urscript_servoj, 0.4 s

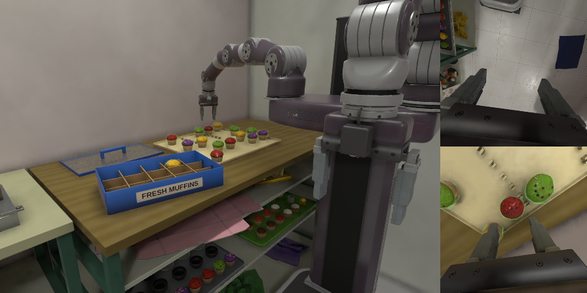R joints 109 74 6 36 -3 53 14, -148 -772 98, -10 -17 -98, 86 -52 0, 56. L joints -2 32 12 100 0 36 2, 465 174 173, 0 0 -100, 0 100 0, 94. Torso joints 746. Base. Camera 849 275 358, -69 -66 -28, -69 72 -2
servoj([1.8996, 1.2938, 0.1022, 0.6254, -0.0496, 0.9243, 0.2406]) # right
rq_move(104) # right
servoj([-0.0308, 0.5573, 0.2036, 1.7520, 0.0004, 0.6299, 0.0304]) # left
rq_move(0) # left
set_torso([0.746])
set_base([0.000, 0.000, 0.0000])

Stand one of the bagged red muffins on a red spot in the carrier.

servoj([1.8980, 1.3111, 0.1022, 0.6161, -0.0526, 0.9143, 0.2441]) # right
rq_move(96) # right
servoj([-0.0318, 0.5571, 0.2035, 1.7521, -0.0006, 0.6300, 0.0321]) # left
set_base([0.000, 0.000, 0.0005])
